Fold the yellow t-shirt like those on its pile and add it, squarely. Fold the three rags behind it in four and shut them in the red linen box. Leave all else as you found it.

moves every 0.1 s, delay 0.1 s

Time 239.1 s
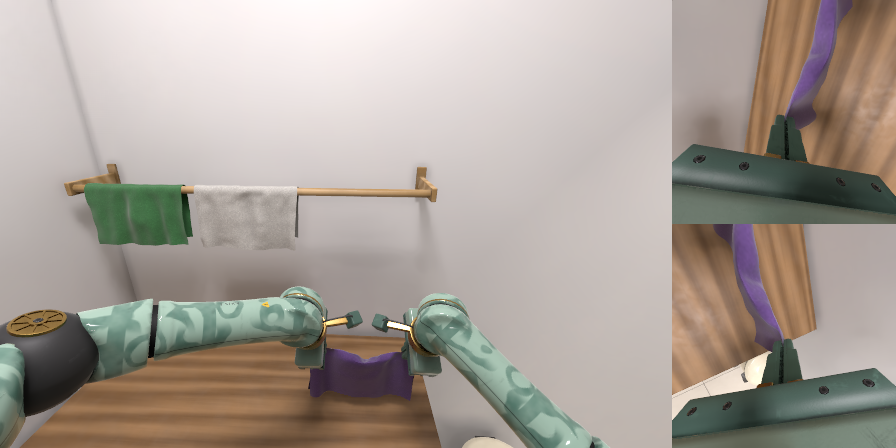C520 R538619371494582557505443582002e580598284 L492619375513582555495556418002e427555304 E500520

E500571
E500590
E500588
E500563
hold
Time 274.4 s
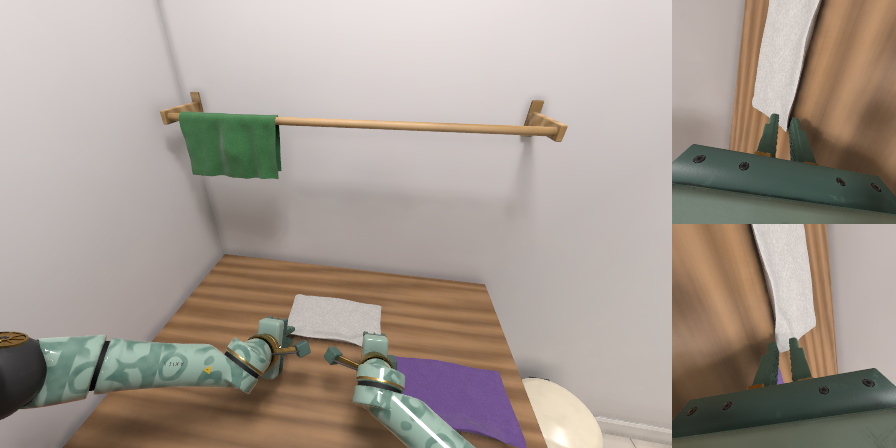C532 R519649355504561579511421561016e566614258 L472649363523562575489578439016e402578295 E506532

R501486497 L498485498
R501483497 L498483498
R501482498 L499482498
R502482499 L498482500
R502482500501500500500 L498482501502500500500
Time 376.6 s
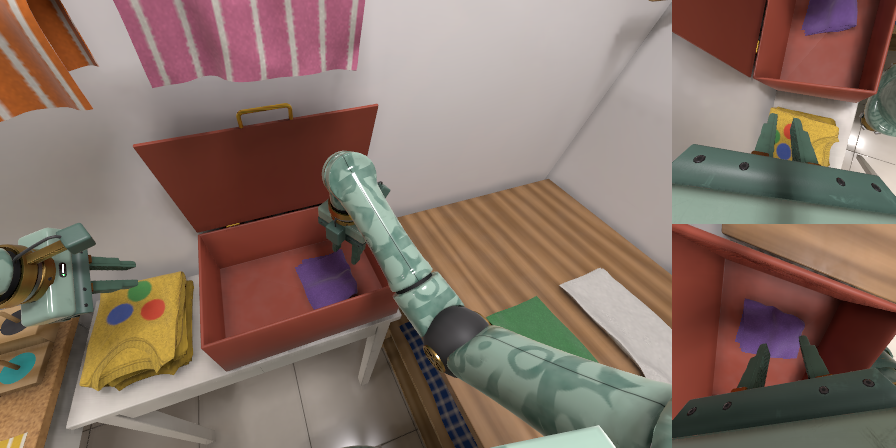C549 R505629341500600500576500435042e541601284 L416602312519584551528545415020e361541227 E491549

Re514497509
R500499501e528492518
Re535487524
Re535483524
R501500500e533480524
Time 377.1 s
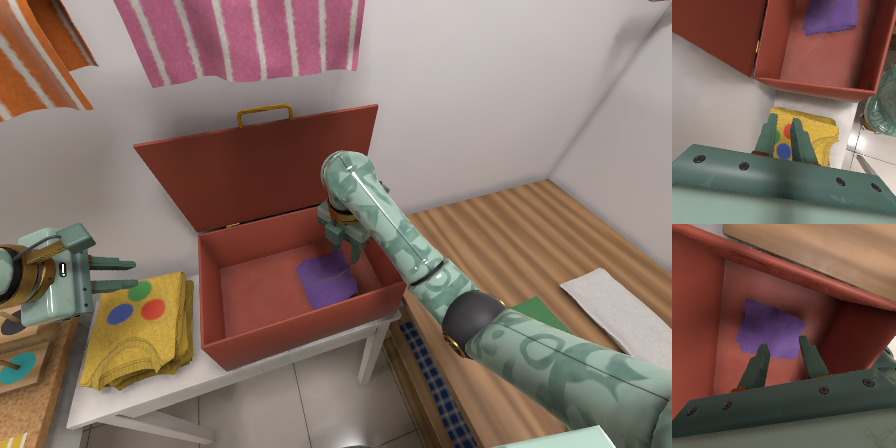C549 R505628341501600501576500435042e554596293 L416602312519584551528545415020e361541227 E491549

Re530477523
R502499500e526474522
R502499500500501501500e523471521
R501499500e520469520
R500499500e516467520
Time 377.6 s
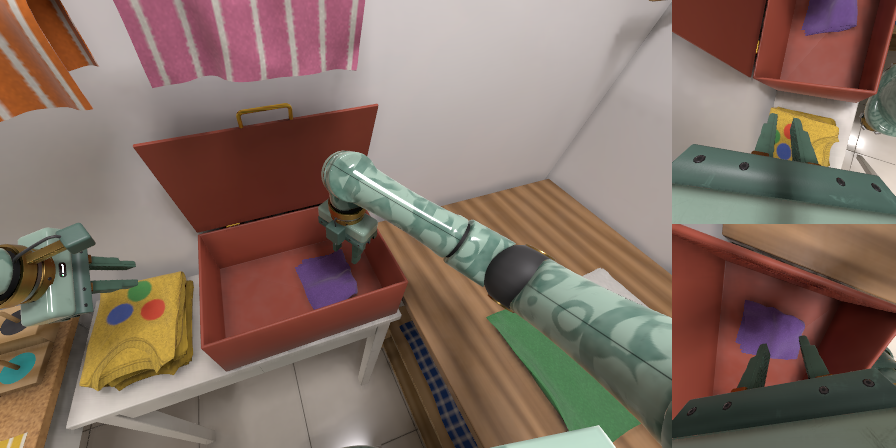C549 R505629341500600501576500434042e566583304 L416602312519584551528545415020e361541228 E491549

R500498501e512466519
R501498501e508474513
Re504486506
hold
hold
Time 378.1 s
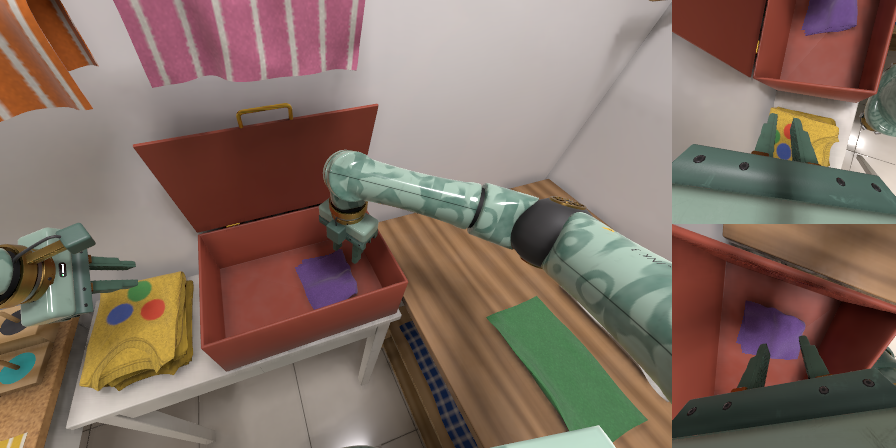C549 R505628341500600500575500434042e570572309 L416602312519584551528545415020e361541228 E491549

hold
R507480495504499504500
R514462490507498508500
R524461486506498507500
R531471485503499504500
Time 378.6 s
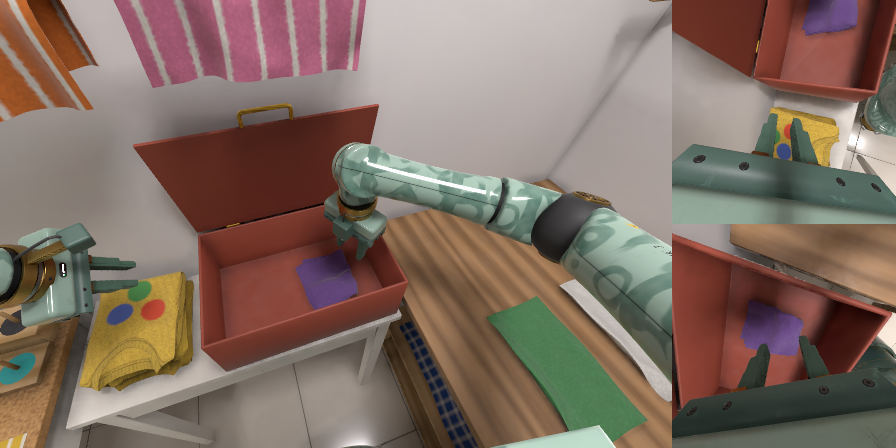C549 R508621339494600505576508436042e578569309 L416602312520584551528545415020e362541227 E491549

R540479484
R547483482
R553487481
R555490481e548490470
R553495480498502499500
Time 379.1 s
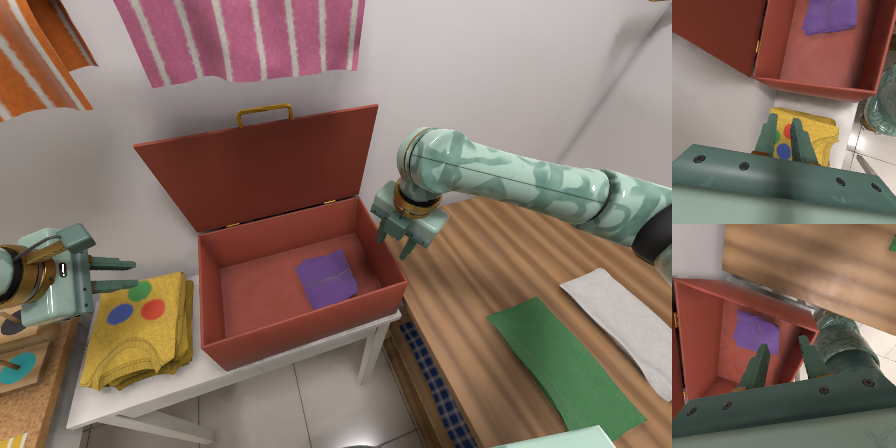C549 R532609329490599509576513437042e606561297 L416602312520584551528545415020e361541227 E491549

R551499480498505499500
R551502480498507498500
R552503480498508498500
R552505480498509498500
R552507479498509498500
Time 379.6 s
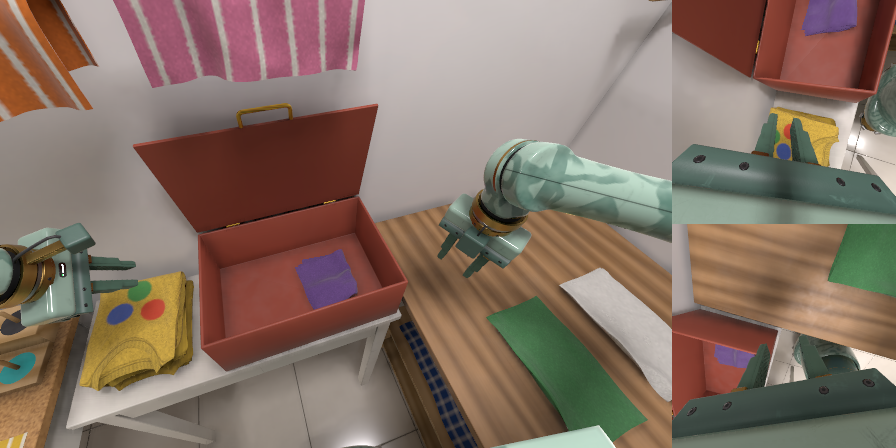C549 R558610319493600507570510429042e626554277 L416602312519584551528545415020e361541227 E491549

R551508479498509498500
R549509478498508498500
R548510477498508499500
R546511476498509499500
R544513476498510498500
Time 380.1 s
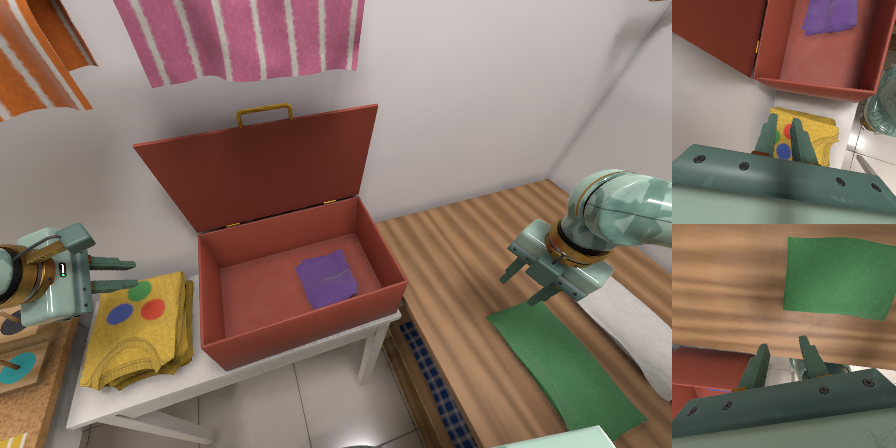C549 R584615308496600505558506419042e636539254 L416602312519584551528545415020e361541227 E491549

R541516475498511498500
R539521474498513499500
R538525473498513499500
R537529472498513498500
R534529473498512498500
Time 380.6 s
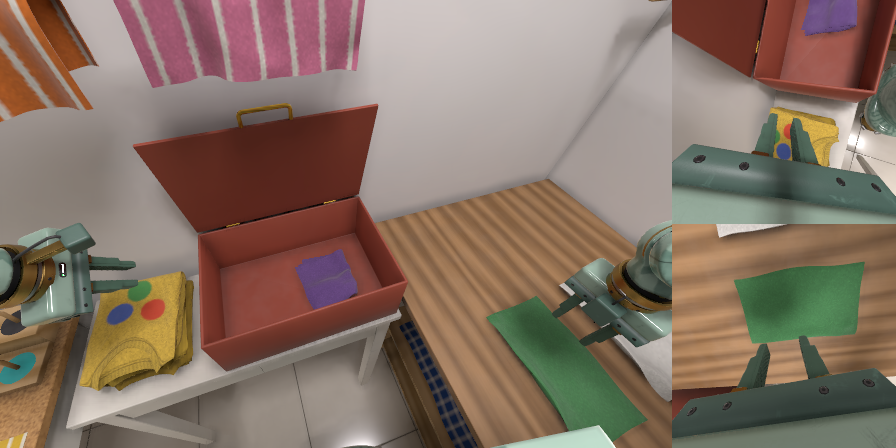C549 R602624296499600502541502409042e637530244 L416602312519584551528545415020e361541228 E491549

R521519483
R508507493499503500500
hold
hold
hold
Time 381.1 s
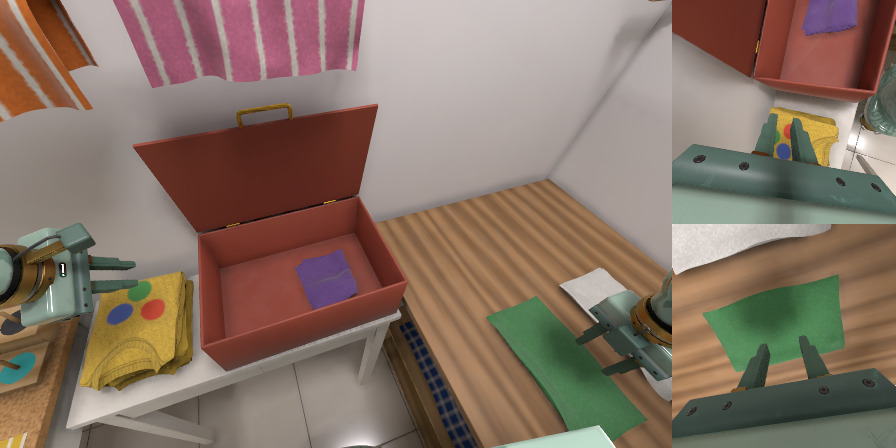C549 R612632289500600500530500405042e636528242 L416602312519584551528545415020e361541227 E491549

hold
R499499500
hold
R499500500
hold
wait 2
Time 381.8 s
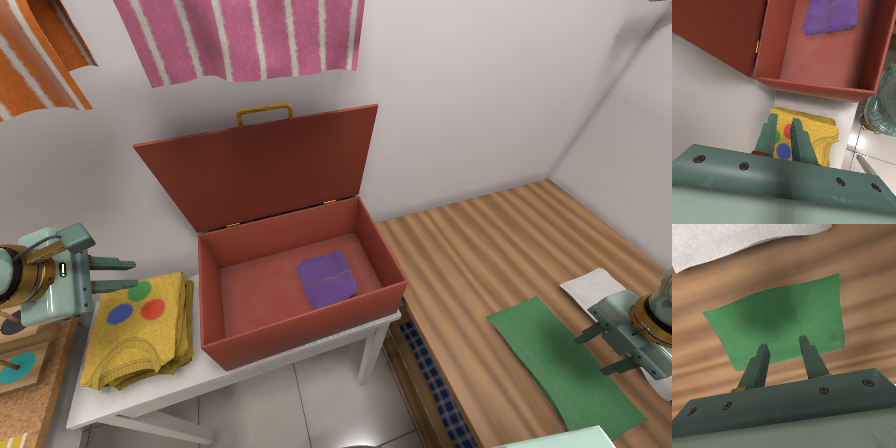C549 R611632289500600500530500405042e636528242 L416602312519584551528545415020e361541228 E491549

R498508502500499500508
R497518505
R497523506500499500500
R498522505501499499500
R498521502501498499500
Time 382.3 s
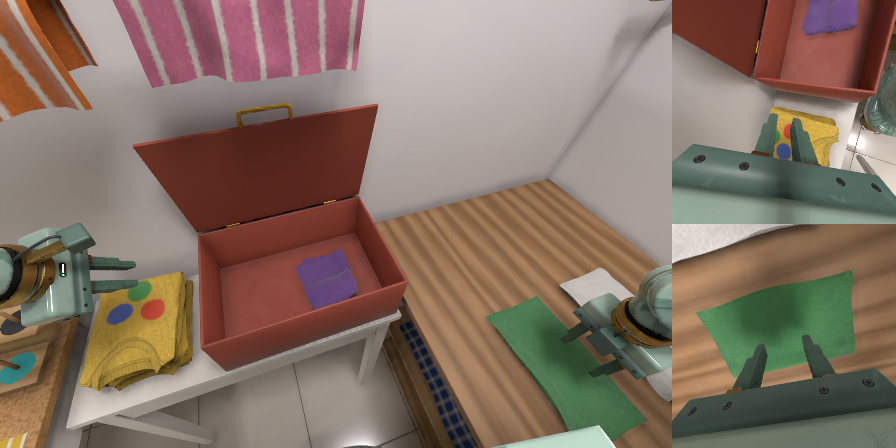C549 R610641291500600500532500405050e637535247 L416602312519584551528545415020e361541227 E491549

R498522501500498500500
R499523501
R500521500
R500513499
hold
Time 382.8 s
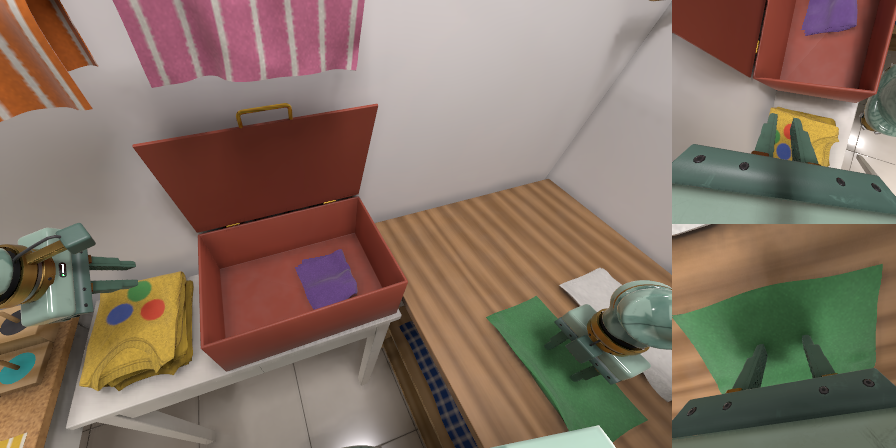C549 R610651291500600499533500406050e636542252 L416602312519584551528545415020e361541227 E491549

hold
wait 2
R500502500
R500504500
hold
hold
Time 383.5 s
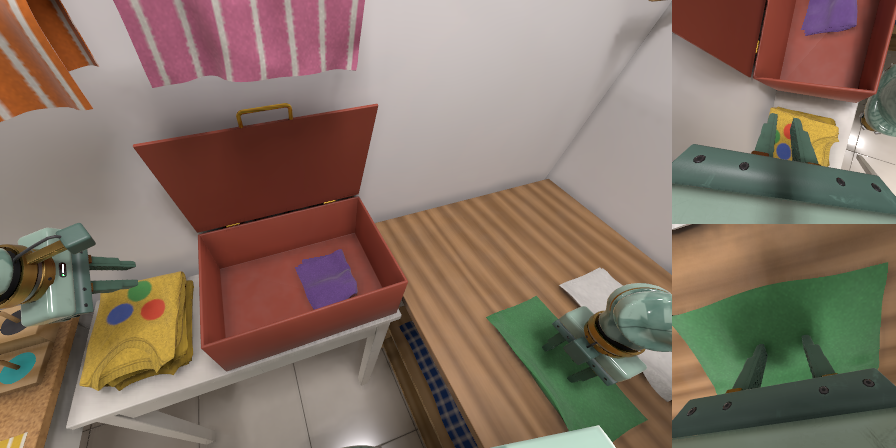C549 R609652291500600500533500406050e636542253 L416602312519584551528545415020e361541228 E491549

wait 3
R500501500
R500502500
hold
hold
R501502500500500500497
hold
R501502500499500500497
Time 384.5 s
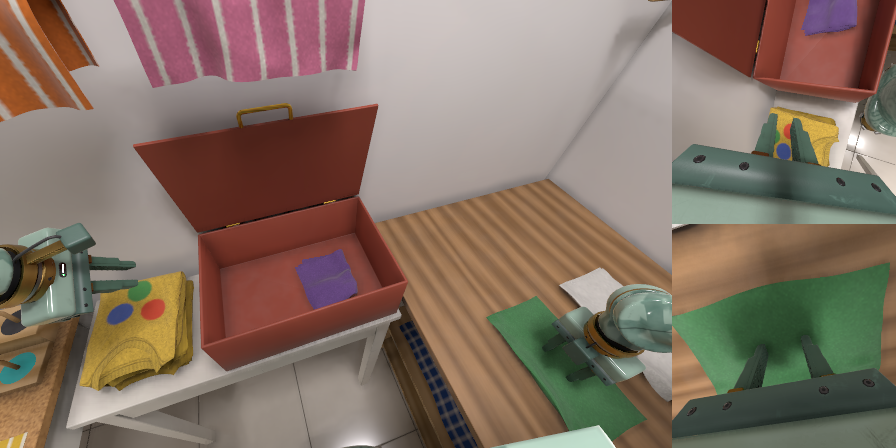C549 R610652292500600501533501406047e636542253 L416602312519584551528545415020e361541228 E491549

hold
R500502499500500499497
hold
R500502499499500500497
R500502499499500500500
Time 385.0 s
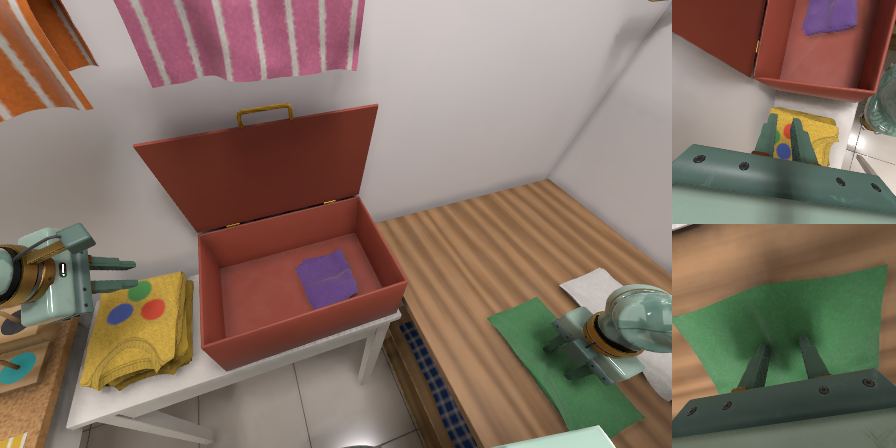C549 R610652292500600500533500406039e636542253 L416602312519584551528545415020e361541228 E491549

R501502499499500500497
hold
R501502499500500500497
hold
R500502498499500499497
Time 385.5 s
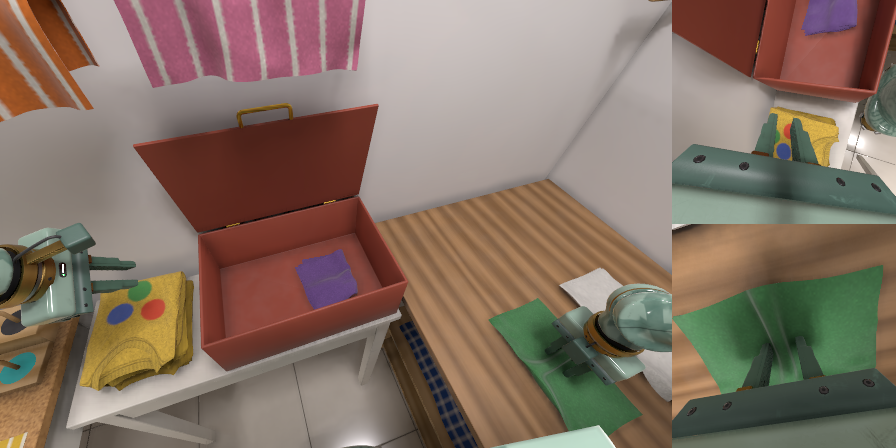C549 R610652292500600501533501406033e636542253 L416602312519584551528545415020e361541228 E491549

hold
R500502499500500500497
hold
R501502499499500500497
hold
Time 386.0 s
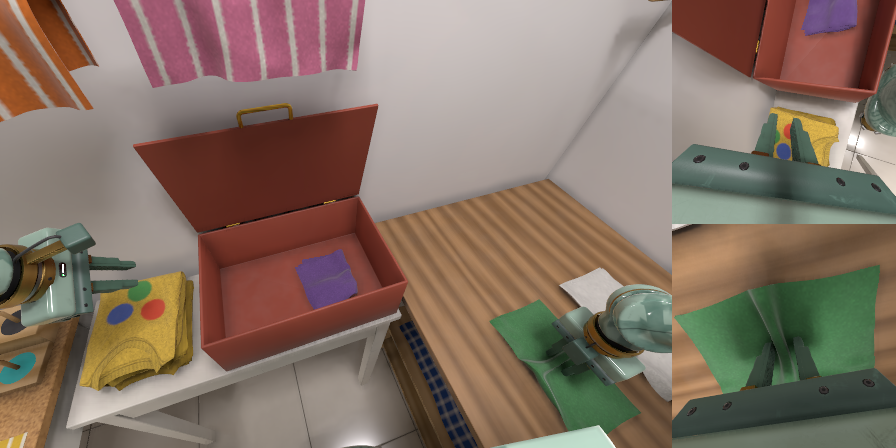C549 R610652292500600500533500406025e636542253 L416602312519584551528545415020e361541228 E491549

R500502499500499500497
hold
R500502499499500500497
hold
R500502499500500500497
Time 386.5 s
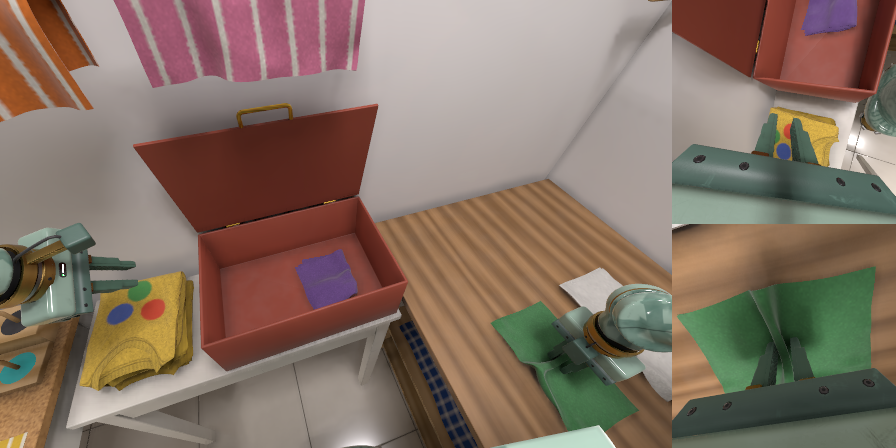C549 R610652292500600500533500406019e636542253 L416602312519584551528545415020e361541228 E491549

hold
R501502499500500500497
hold
R501502499499500500497
hold
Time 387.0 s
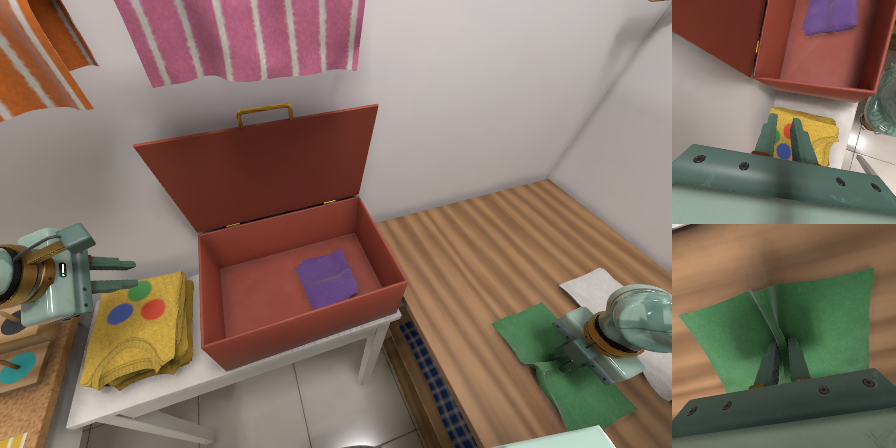C549 R610652292500600500533501406012e636542253 L416602312519584551528545415020e361541228 E491549

R500502499500500499497
hold
hold
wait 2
R500502499499500500496
R500502499499500500508
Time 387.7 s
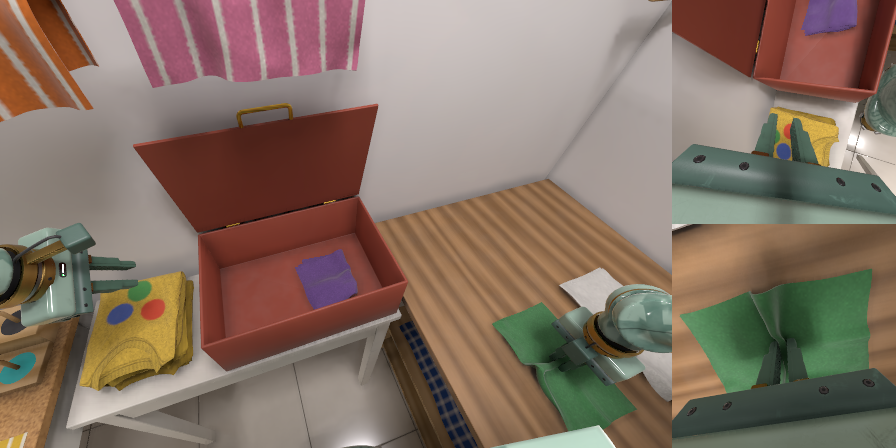C549 R610652292501600500533500406010e636542253 L416602312519584551528545415020e361541228 E491549

R500502499500500500508
hold
hold
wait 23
R500502499499500500492
hold
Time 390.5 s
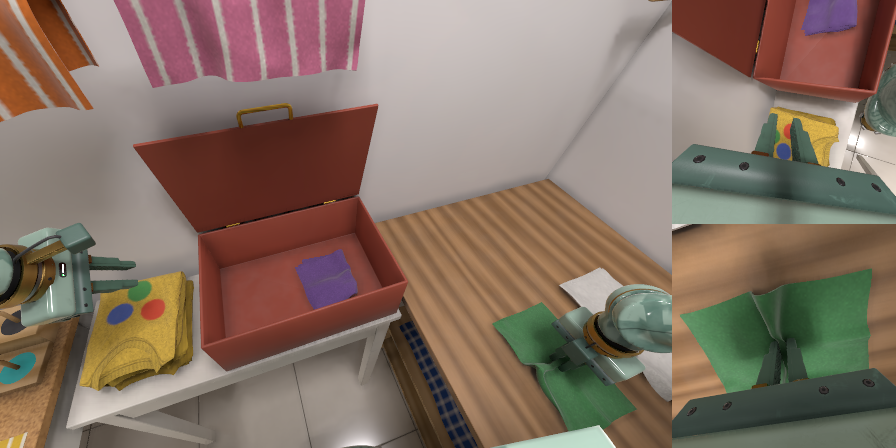C549 R610652292500600500533500406005e636542253 L416602312519584551528545415020e361541228 E491549

hold
hold
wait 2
R501494499
R501484499
R500478500
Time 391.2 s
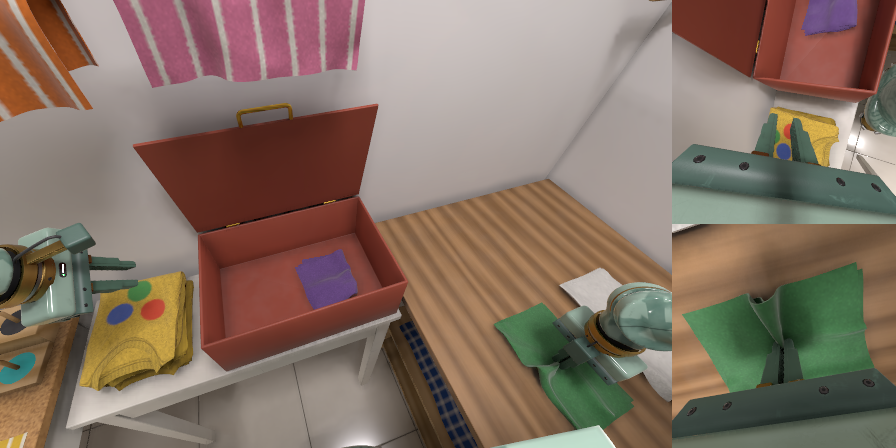C549 R610649291501600500533500406003e636540252 L416602312519584551528545415020e361541227 E491549

R499477500
R499478500
R500478500e501490488
R500478500
R499478500500500501500
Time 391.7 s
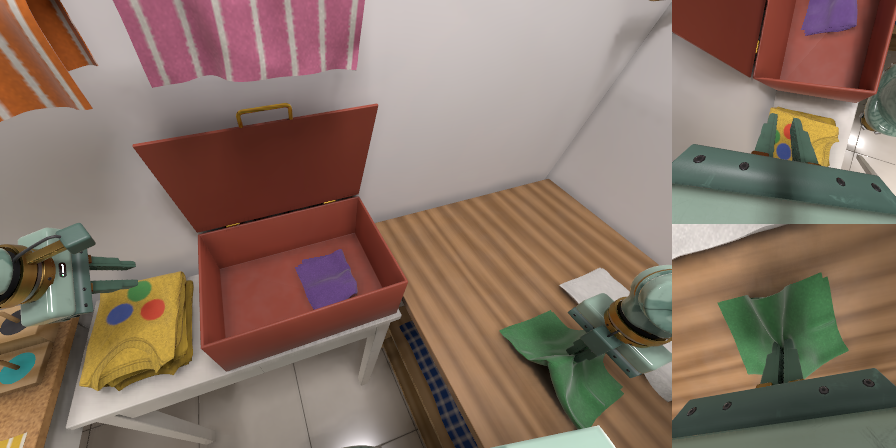C549 R609637291501600500533500406003e637534246 L416602312519584551528545415020e361541227 E491549

R499478499
R499477500
R499477501
R499478501
R498478501
